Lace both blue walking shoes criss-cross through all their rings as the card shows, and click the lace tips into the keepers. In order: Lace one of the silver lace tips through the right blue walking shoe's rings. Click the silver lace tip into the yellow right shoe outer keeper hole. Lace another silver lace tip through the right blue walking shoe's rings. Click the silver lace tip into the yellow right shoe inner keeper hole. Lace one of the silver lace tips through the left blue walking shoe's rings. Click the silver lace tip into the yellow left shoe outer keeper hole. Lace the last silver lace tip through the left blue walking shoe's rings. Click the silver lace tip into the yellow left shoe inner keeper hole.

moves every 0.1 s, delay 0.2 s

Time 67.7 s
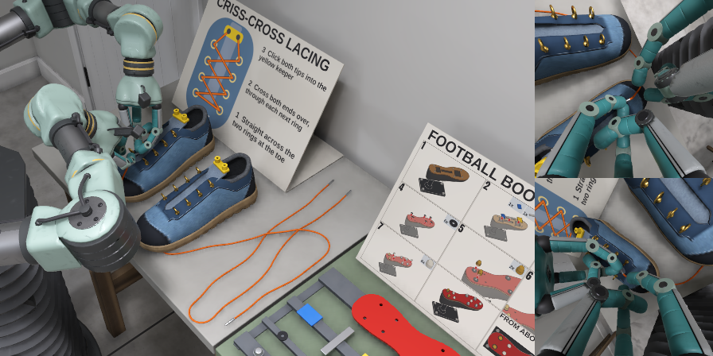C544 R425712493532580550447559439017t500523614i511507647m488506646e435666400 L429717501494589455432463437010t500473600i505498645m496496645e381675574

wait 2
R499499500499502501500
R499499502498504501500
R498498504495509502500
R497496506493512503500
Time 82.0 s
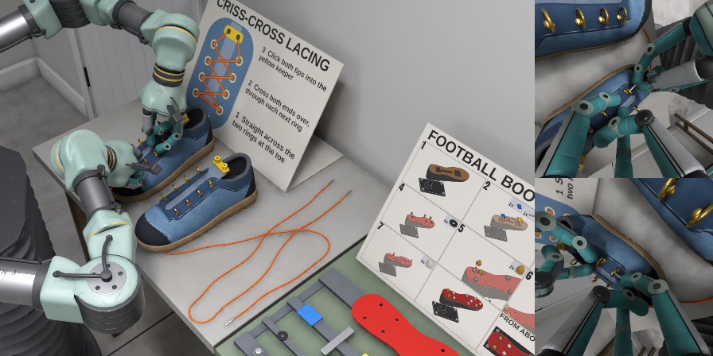C544 R428726496523572565438563452007t500524611i505501645m495501645e436691391 L436717504472594481441468426021t500472601i512493647m488493647e394663555

R500499501501497504500
R501498502 Lt500500502
R502498503502500500500 Lt500500501
R501498503503500498500
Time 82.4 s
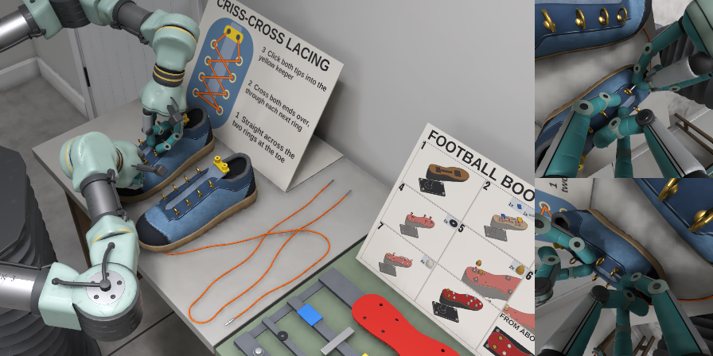C544 R428726495515573567436559450007t500524611i505501645m495501645e435693389 L436717504472594481441468426022t500472601i512493647m488493647e394663555

R501498503504501497500
R502497503504501496500 Lt500500499
R502497503504501496500 Lt500500498
R502497502504501496500
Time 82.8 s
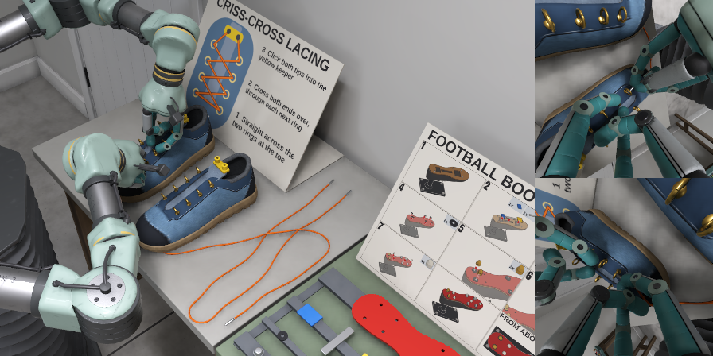C544 R429726497516571569437561452007t500524611i505501645m495501645e435694389 L436717504472594481441468426021t500472602i512493647m488493647e394663555

R501498502
R500498501 Lt500500501
R499498500501500499500
Lt500500502
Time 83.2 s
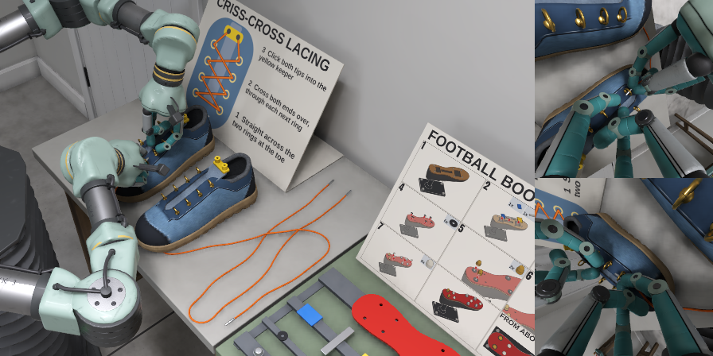C544 R430725498519567571439565455007t500524611i505501645m495501645e435696388 L436717504472594481441468426022t500472600i512493647m488493647e394663555

R499499500501500500500t500500501i496501497m503501497
R499499500t500500502i494501495m505501496
Rt500500503i492502495m507502495
Rt500500501i489502493m511501493 L498499500t500500498
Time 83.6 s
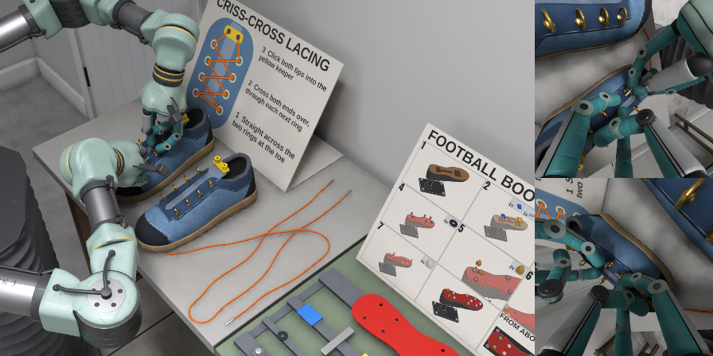C544 R430725498520566572440566456007t500524611i505501645m495501645e435696388 L436717504472594481441468426022t500472602i512493647m488493647e394663555

R499498500t500500498i486501492m513500493 L496501498
Ri484498491m516498492 L493503497
R500498501 L491506495499499500500
L489508494t500500501
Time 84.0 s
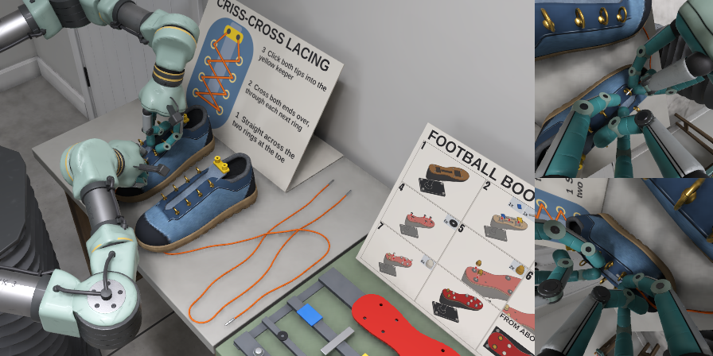C544 R430725498519566572439566456009t500524613i506503644m495503643e435697388 L436717504472594481441468426022t500472602i512493647m488493647e394663555

L491509495
L493509497t500500502
L496507498t500500501
L497505498
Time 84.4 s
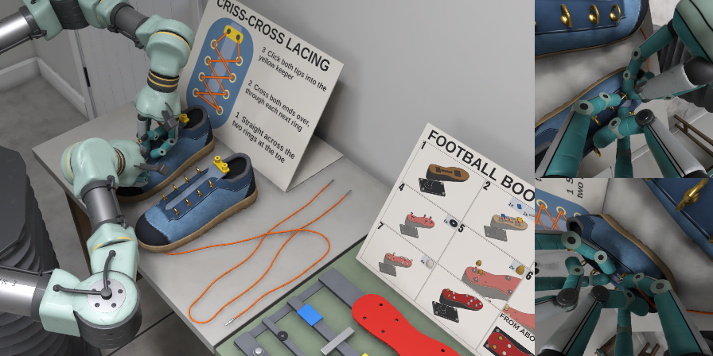C544 R430725498519566572439566456009t500524611i506503644m495504644e435697388 L433720503472594480442467426022t500472601i512493647m488493647e393665557

L498503499
Lt500500499
Lt500500498
hold
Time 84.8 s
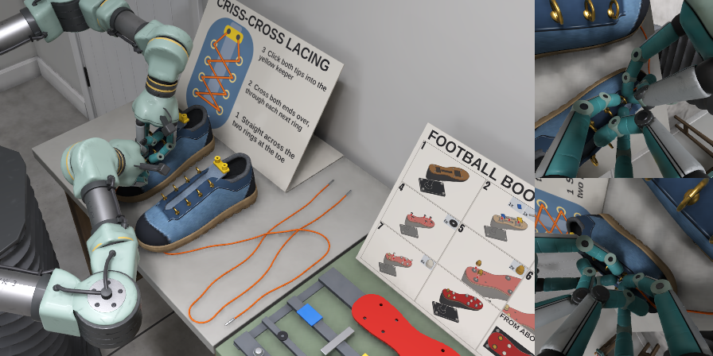C544 R430725498519566572439566456009t500524611i506503644m495504644e435697388 L432722502472594480442467426022t500472603i512493647m488493647e393667558

hold
Lt500500501
hold
R500497501 Lt500500502
Lt500500501
hold
Lt500500498
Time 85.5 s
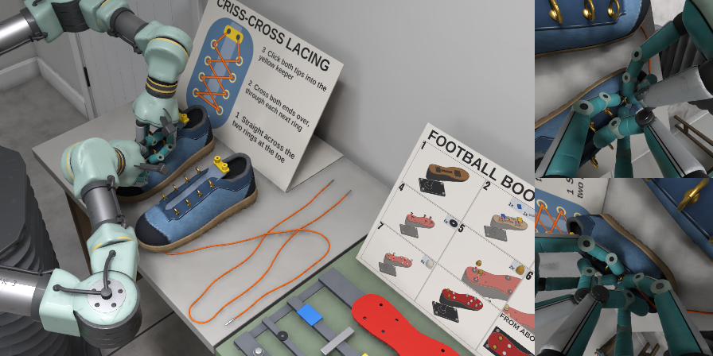C544 R430725498519566572439566456009t500524611i506503644m495504644e435697388 L432723502472594480442467426022t500472602i512493647m488493647e393667558

hold
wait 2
Lt500500501
L499499499
Lt500500502
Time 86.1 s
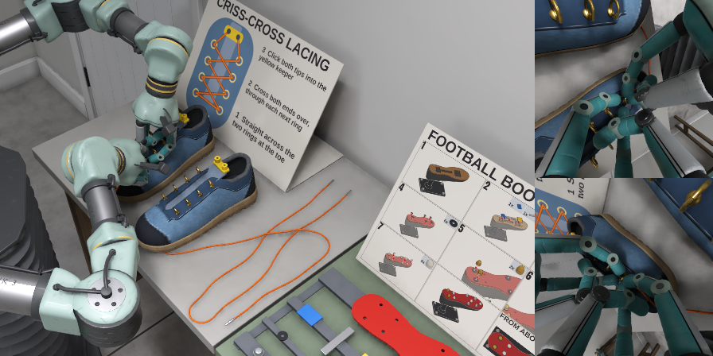C544 R430724498519566572439566456009t500524611i506504644m495504644e435696389 L432723502472594480442467426022t500471601i512493647m488493647e393667558

Lt500500501
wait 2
Lt500500499
Lt500501498
Li490506496m509506496
hold
Lt500500501
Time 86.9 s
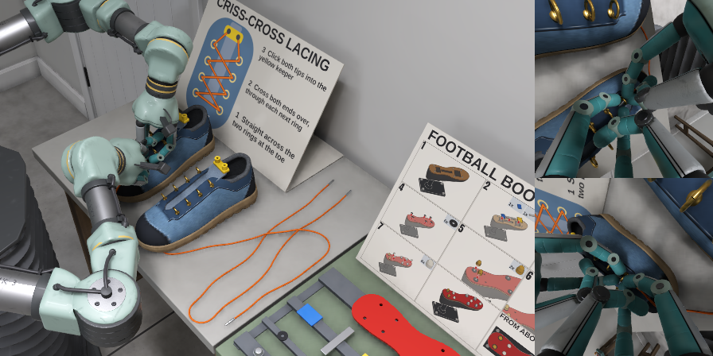C544 R430724498519566572439566456009t500524611i506504644m495504644e435696389 L432723502472594480442467426022t500472601i512493647m488493647e393667558

Li491505495m509505495
Lt500499502i487506493m513506494
L498499499i485506491m513505493
Li484505491m515505492
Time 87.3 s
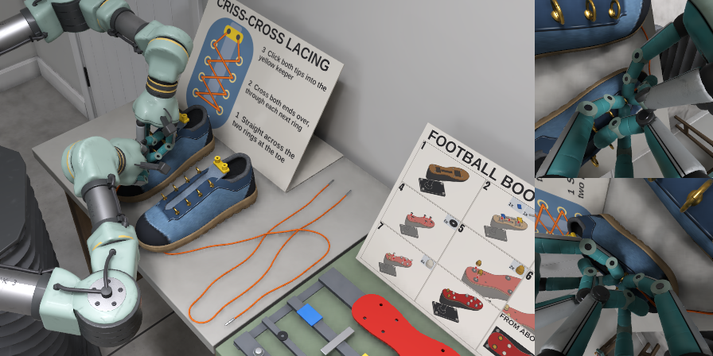C544 R430724498519566572439566456009t500524611i506504644m495504644e435696389 L433723502473594480442467425012t500472601i507497645m494498644e393667558

Lt500500498i483505489m517505490
Li482503489m518504489
Lt500501498i481502489m518502489
Li481501489m519501489
Li480500488
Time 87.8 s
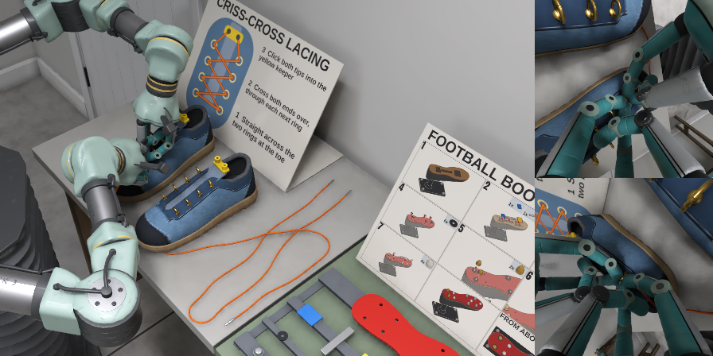C544 R430724498519566572439566456009t500524611i506504644m495504644e435696389 L433723502473594480442467425011t500471601i506499645m495499645e393667558

Lt500500501i480499488m520500488
hold
Ri508505501m493504501
Rt500500501m491505501
Ri508504500m492505500
Rt500500502i507503502m493504502
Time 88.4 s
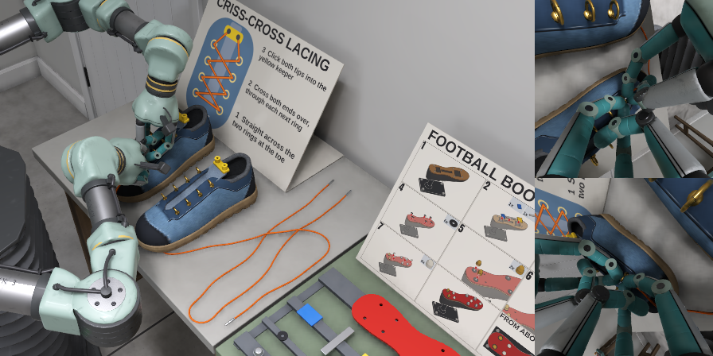C544 R430724498520566572439566456011t500524611i507505644m494505644e435696389 L432722502473594480442467426011t500472601i506497645m495497645e393667558

Rt500500502i501500502m499500502
Rt500500501i499499502 Lt500500499i495506496m505505496
Rt500500498i497498501m502498501 Li493508493m507507493
Rt500500497 Li490511491m508508493
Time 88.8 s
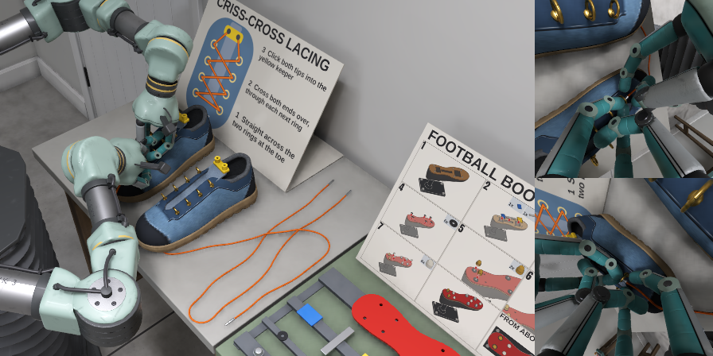C544 R430724499520566572439566456022t500524613i514509646m486509646e435696389 L432723502472594480442467426011t500472601i505495645m495496645e393667558

Lt500500501i488510490m510506492
Li485507489m513503491
Lt500500502i484503490m516500491
Rt500500501i498498499m501498500
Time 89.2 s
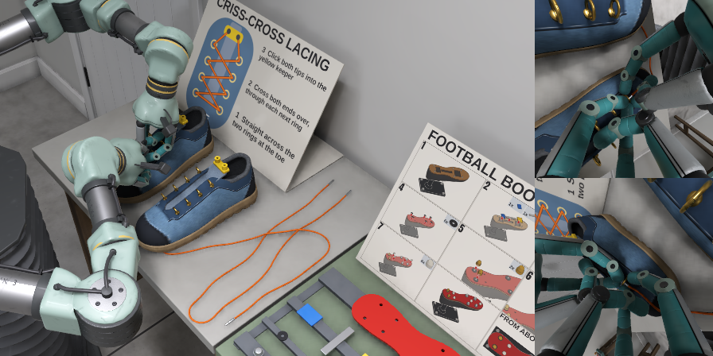C544 R430724498519566572439566456019t500524611i512507647m488508647e435696389 L432723502472594480442467426011t500472601i505502643m494502643e393667558

Rt500500502m501499500
Ri498497498
Rt500500502i498497498m501499499
R498497499t500500503
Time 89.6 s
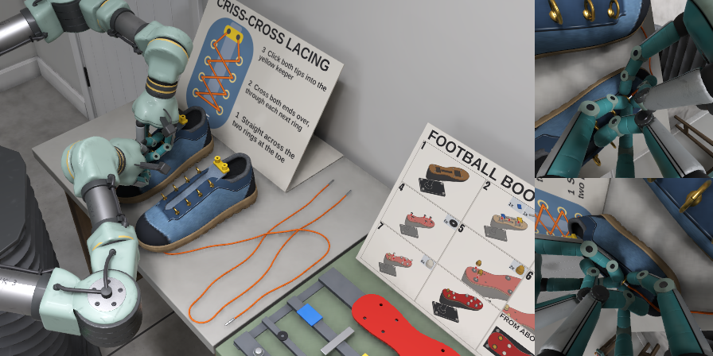C544 R430724498519566572439566456019t500524611i512507647m488507647e435696389 L432723502472594480442467426010t500472602i505501643m494501643e393667558

R496495496i498499499
R493492491i498500500m501500499
R490490486i499501501m500501500
R488488484i501501501
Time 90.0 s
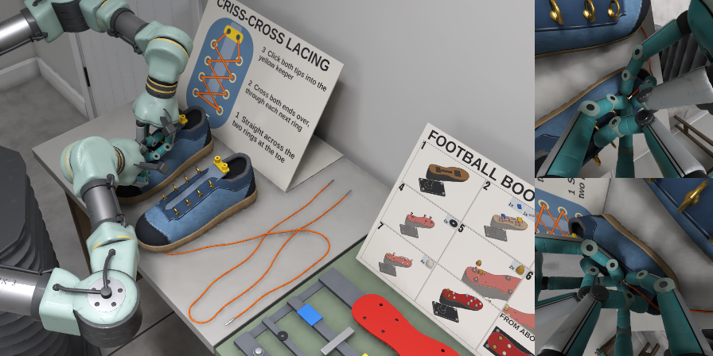C544 R430724498520566572439566456017t500524615i511506646m489506646e435696388 L432723502472594480442467426010t500472602i505501643m494501643e393667558

R490490487m499500501
Rt500500499
R496497497
R498498499
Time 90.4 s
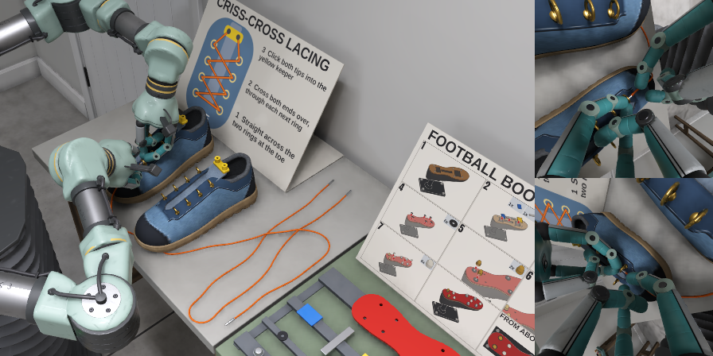C544 R427721493520566572439566456018t500524615i511506646m488507647e434694385 L432723502472594480442467426010t500472602i505501643m494501643e393667558

hold
L499499500
R497497498
R497497496
R497497496
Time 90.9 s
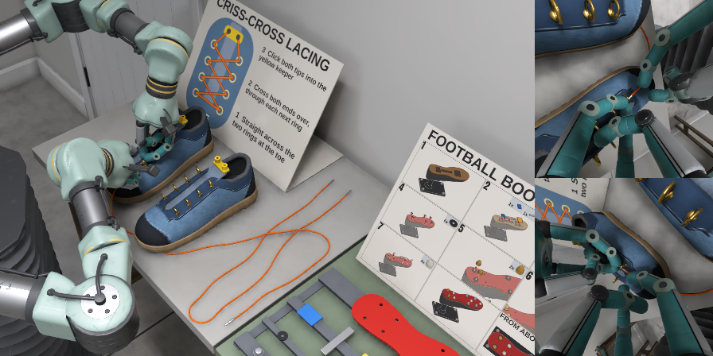C544 R426720493520566572439566456018t500524614i511506647m488507647e434694384 L432723502472594480442467426010t500472602i505501643m494501643e393667558

hold
R498498499
hold
hold
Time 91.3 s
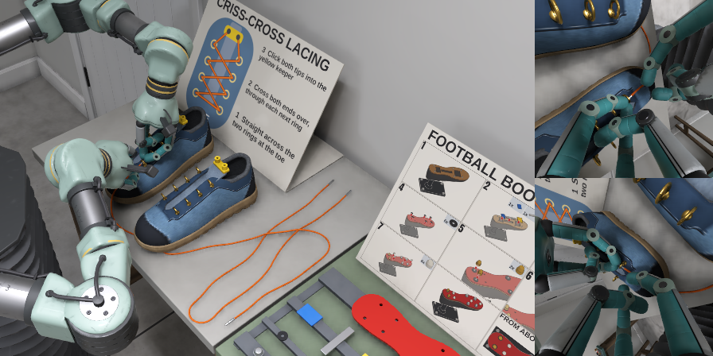C544 R426720492520566572439566456018t500524614i511506647m488507647e434693383 L432723502472594480442467426010t500472602i505501643m494501643e393667558

L499497500504501497500
L500496500508502493500
L500495500513503490500
L499495499517503487500
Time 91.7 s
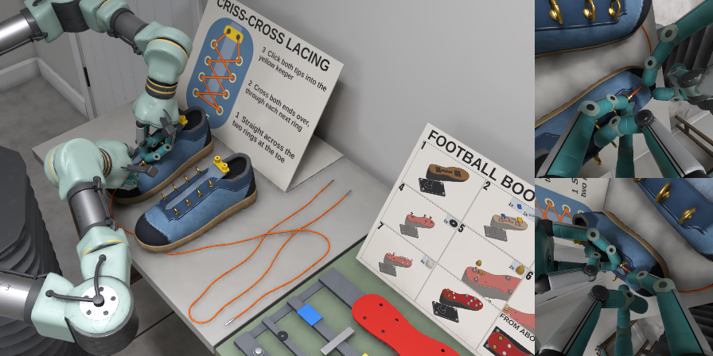C544 R426720492520566572439566456018t500524614i511506647m488507647e434693383 L432723502473594481442468425010t500472602i505501643m494501643e393667558

L498494498519503486500t500500498i496497499m505497499
L499493498519504485500t500500499i494495499m507494499
L499493498518504485500i492494498m510493497
L499493499517503486500t500500501i489496496m513495495
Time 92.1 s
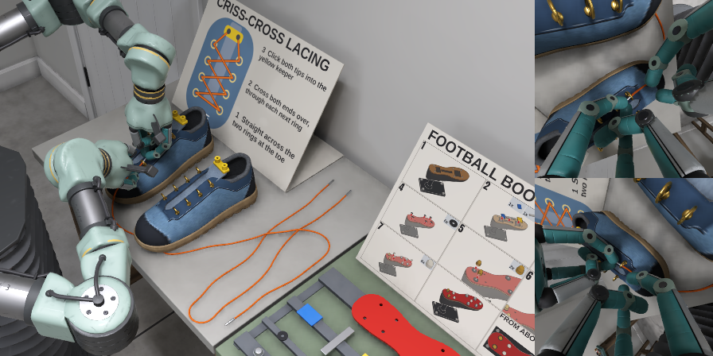C544 R426720492519566572439566456018t500524614i511506647m488507647e434693383 L433722502488599501436493424010t500472601i505499644m495500644e393661555

L500493501514502488500i486499493m515498493
L502491503511501491500t500500501i484502491m516502491
L503491505508500493500
L503491505
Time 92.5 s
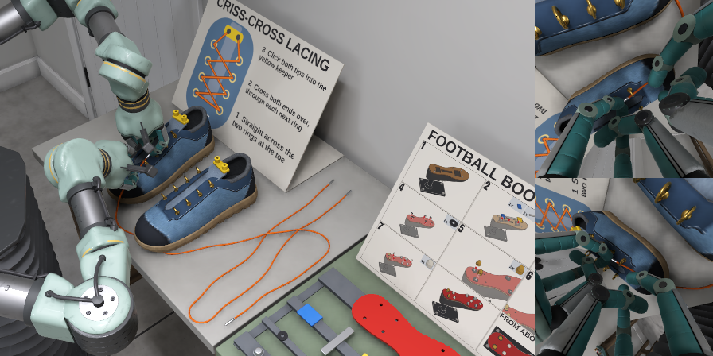C544 R426720492519566572439566456018t500524614i511506647m488507647e434693383 L434720503503598519434517427013t500472602i505495645m496494645e394654550

L502489503503499497500
L501487501
R499498501499500500500 L500487500497500500500
R499496502498500499500 L499489500491501501500
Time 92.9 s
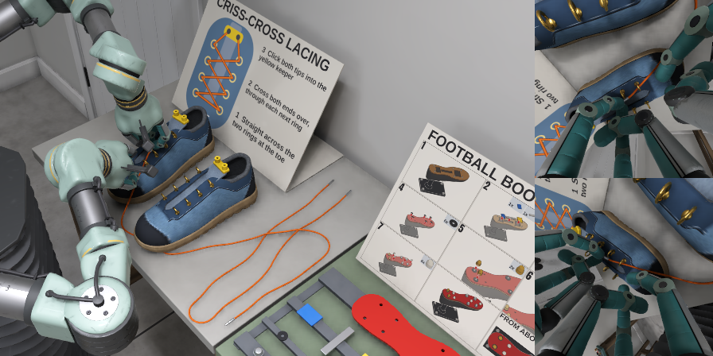C544 R426720492519566572439566456018t500524614i511506647m488507647e434693383 L435717504508596525435524428013t500472602i505495645m496494645e393650549

R500491505493501498500 L498493502485501503500
R500487509489501496500 L497497504480502504500
R501483513485501495500 L496500506477502505500
R501481514483501495500 L496500506476502504500
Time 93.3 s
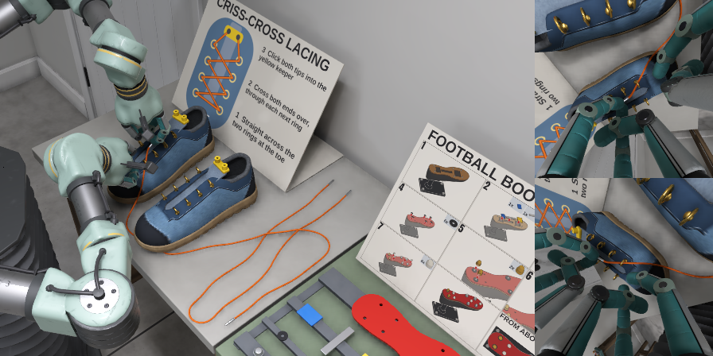C544 R426719492520568571440565454018t500524614i511506647m488507647e435691385 L435714504507598518435518427013t500472602i505495645m496494645e391650552

R502480513483501494500 L495501506475502504500
R501481512484502495500 L495501505475503504500
R501485509487501496500 L496502505475503505500
R500490506491501497500 L497502505476502505500
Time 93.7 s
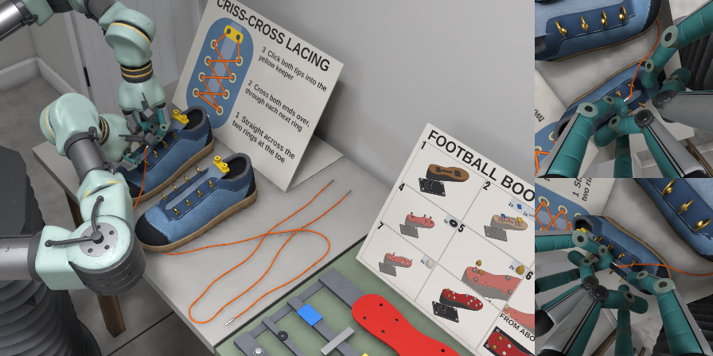C544 R427713496525579556443559443018t500524614i511506647m488507647e436676397 L434715505501599487432491427013t500472602i505495645m496494645e387659563

L497502504479502504500
L497501503483502503500
L498500501489501502500
hold
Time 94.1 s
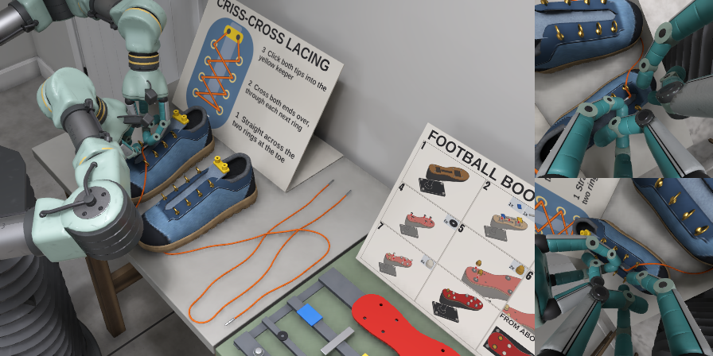C544 R428710499529584547444554437018t500524614i511506647m488507647e435667405 L433716506495592462431469434013t500472602i505495645m496494645e382669572

L499499499498500500500
hold
hold
hold
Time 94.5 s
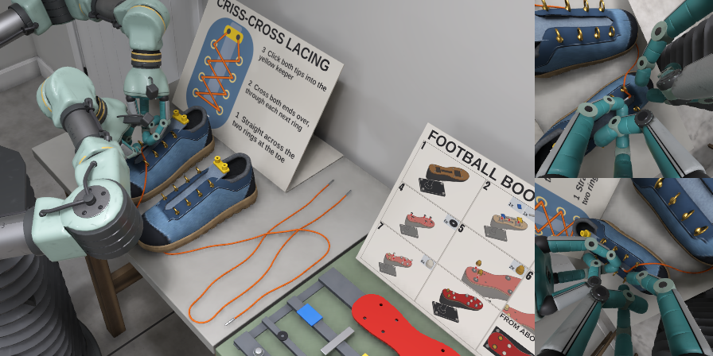C544 R428710498529584547444554437018t500524614i511506647m488507647e435666406 L433716506494589455431464437013t500472603i505495645m496494645e380673574

hold
hold
R500499498
hold
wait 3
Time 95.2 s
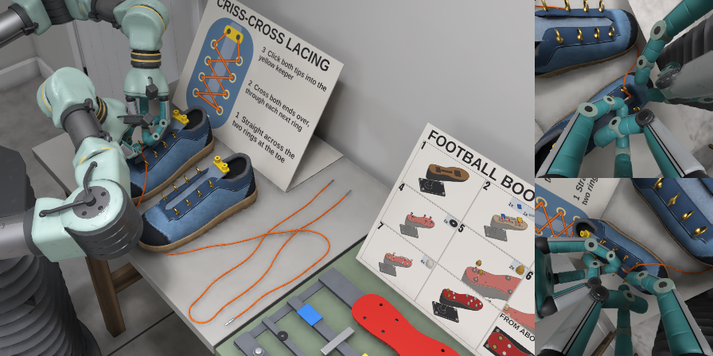C544 R428710498529583547444554438018t500524614i511506647m488507647e435667405 L432716506494589455431464437013t500472602i505495645m496494645e380673575

R501501501501502500500
R502504504501505500500
R505508508502508501500
R506510511502510501500
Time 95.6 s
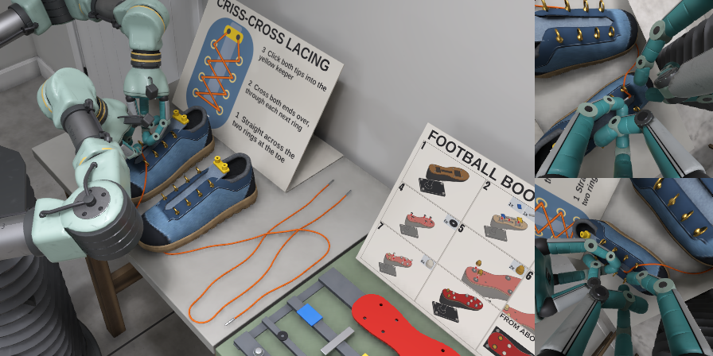C544 R428711498529583547443555438018t500524614i511506647m488507647e435667405 L432716506494589455431464437013t500472603i505495645m496494645e380673575

R506511510502509501500
R504510508502506500500
R502508504
R501505502
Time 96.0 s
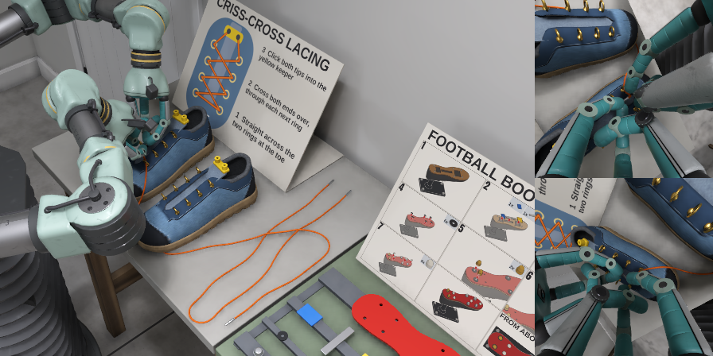C544 R430714502532583546437555445018t500524614i511506647m488507647e435669409 L433716506494589455431464437013t500472602i505495645m496494645e380673575

hold
hold
R499499499
hold
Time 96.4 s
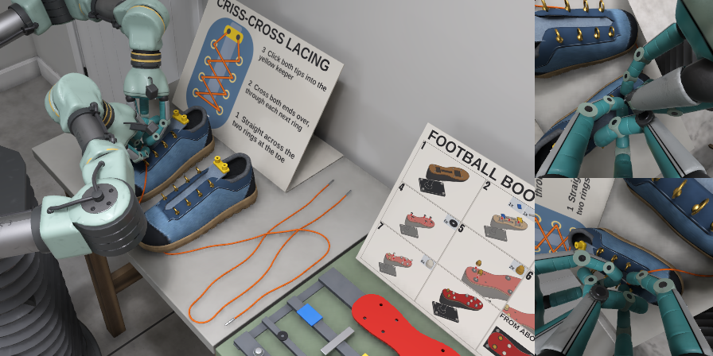C544 R431716503534582546436556447018t500524614i511506647m488507647e435671411 L433716506494589455431464437013t500472602i505495645m496494645e380673575

hold
Ri491495496m508496497
Rm510495496
hold
Ri492496496m509495495
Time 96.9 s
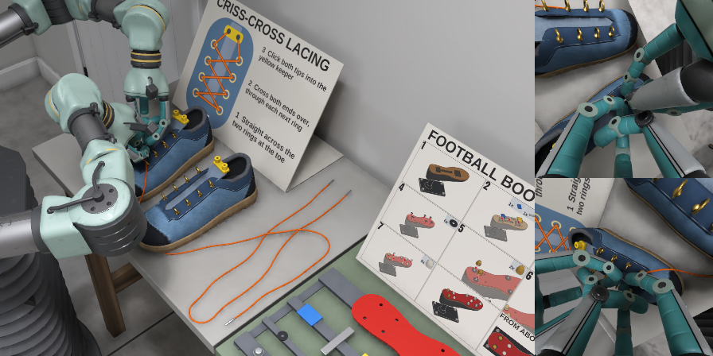C544 R431716503534582546436556447016t500524614i510506646m490506646e436671411 L432716506494589455431464437013t500472602i505495645m496494645e380673575

Ri488495494m513494492
Ri486495493m515493490
Rt500500499i485496492m516495490
Ri484496490m517496489
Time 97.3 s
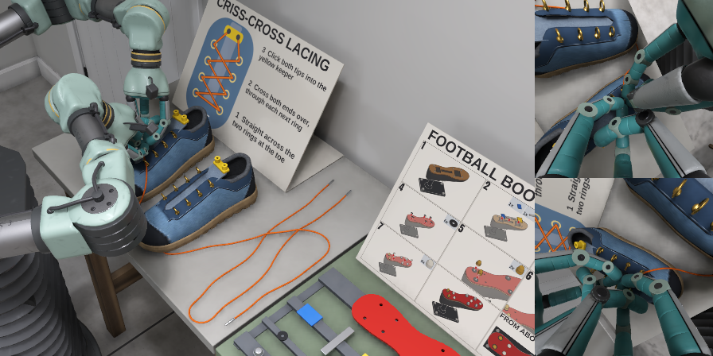C544 R431716503534582546436556447008t500524614i505501644m494501644e436671410 L433716506494589455431464437013t500472602i505495645m496494645e380673575

Ri482497489m518497489
hold
hold
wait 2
Lt500500499i508496500m492496500
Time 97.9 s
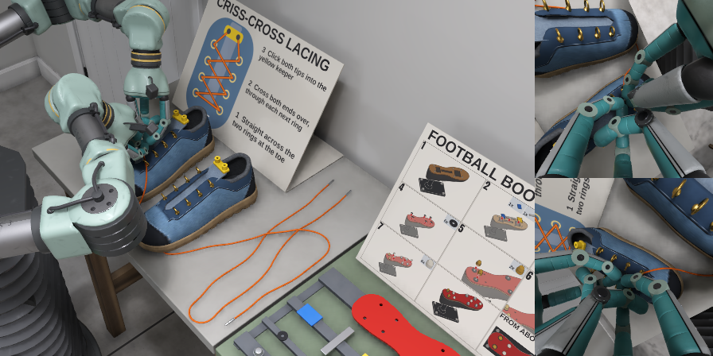C544 R431716503534582546436556447007t500524613i505501644m494501644e436671410 L433716507494589455431464437013t500472602i505494645m496494645e380673575

hold
Lt500500501i508496499m492496499
Lt500500501i506497501m495498501
Li501500501m499501501
Lt500500498i499502502m500502502
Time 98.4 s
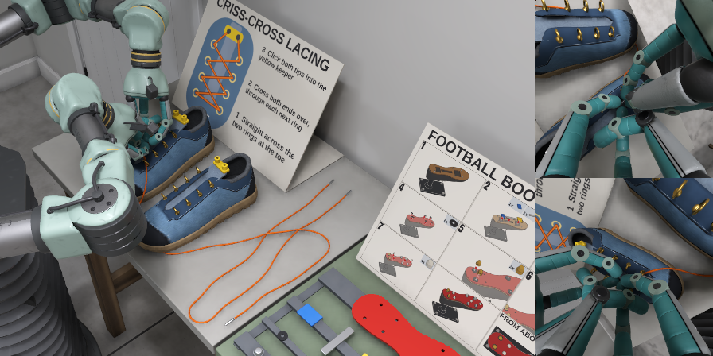C544 R431716503534582546436556447007t500524613i505501644m494501644e436671410 L432716506494589455431464437020t500472601i510492645m490491645e380673575

Lt500500497i498503501m501503501
hold
hold
R495499501499500501500 L501496501t500500501
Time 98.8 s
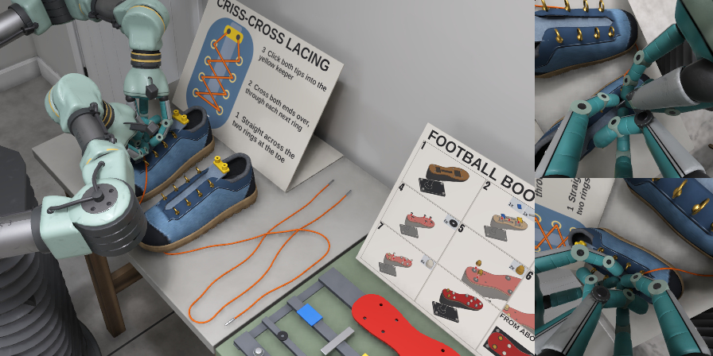C544 R431716503534582546436556447007t500524613i505501644m494501644e436671411 L432716506494589455431464437023t500472601i512492646m488492646e380673575

R491500503497500501500 L502493504
R484501506495500503500 L500491509500501499500t500500502
R480503508493500503500 L497492516499502498500t500500502
R479505510494500503500 L493495522498503497500
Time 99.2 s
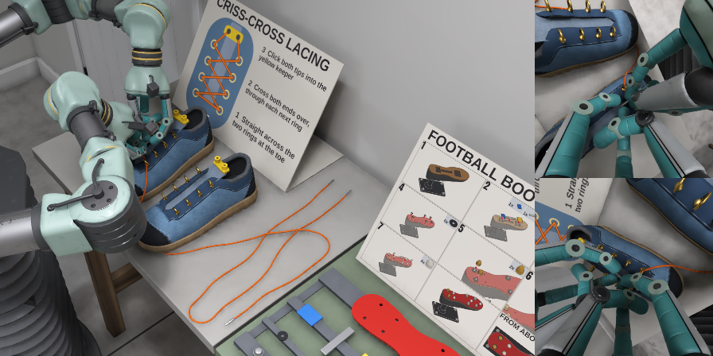C544 R429717504533583544436554446007t500524613i505501644m494501644e435670412 L433715507494589455431464437021t500472601i512493646m488493646e380672574

R483506510495500502500 L490498525498503496500
R489505507 L490500522498503496500t500500498
R494503504499500501500 L492500517499503497500
L495500509
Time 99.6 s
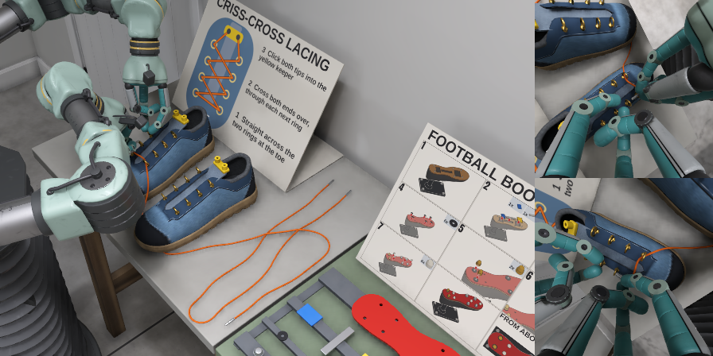C544 R423719507530587539434548442007t500524613i505501644m494501644e434669419 L431714515496588453428465440021t500472603i512493646m488493646e376672578

hold
hold
R499499499 Lt500500501
hold
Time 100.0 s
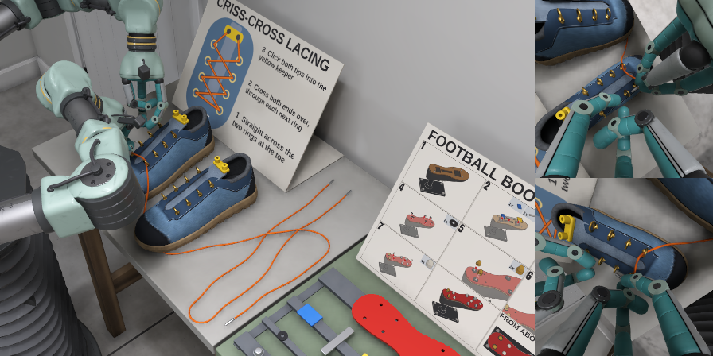C544 R423720508530588538434548442007t500524613i505501644m494501644e434669421 L430714518496588453426466442021t500472600i512493646m488493646e372673581

Lt500500502
R499500499499500497500 L500499499499501502500
R499501499498500493500 L501500500497502506500
R498503500496500487500 L502502500496504511500t500500498
R498504501494501483500 L503503500495504513500
R498504501495501484500 L502503500496504511500
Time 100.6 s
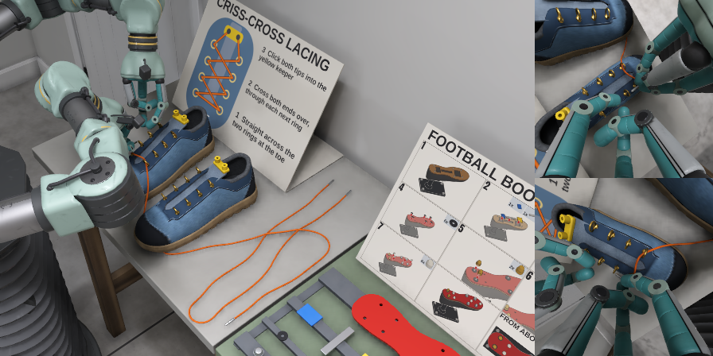C544 R423720508532587537435549442007t500524613i505501644m494501644e433668422 L430714518494587452426464443021t500472603i512493646m488493646e373673581

R499504501496501489500
R500503500 L500500499499501503500
Lt500500501
R500499499500500499500
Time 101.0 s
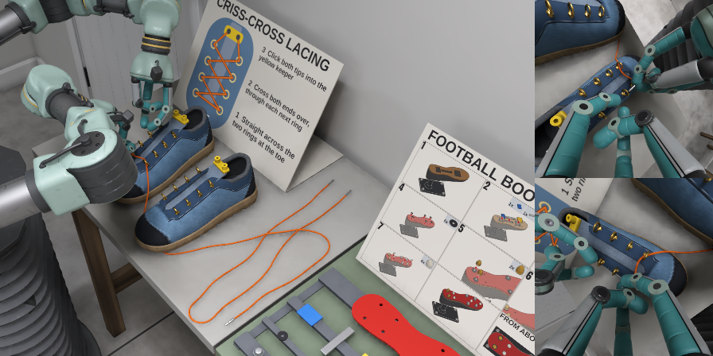C544 R423722508546583532443555439007t500524613i505501644m494501644e430662430 L430715519481583448430452448021t500472600i512493646m488493646e377673577

R500499499 Lt500500502
hold
hold
R500499500 Lt500500498
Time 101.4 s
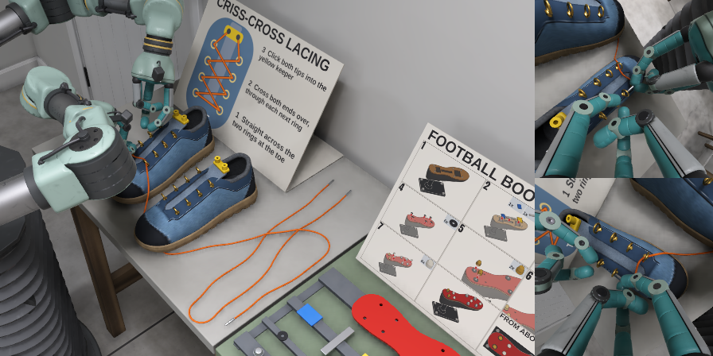C544 R423722508548582531444556439007t500524613i505501644m494501644e430662431 L431715519480583448430451448021t500472602i512493646m488493646e378673577

R501498500501501500500
R502498501502501499500
R502498502503501497500
R503499502506499495500
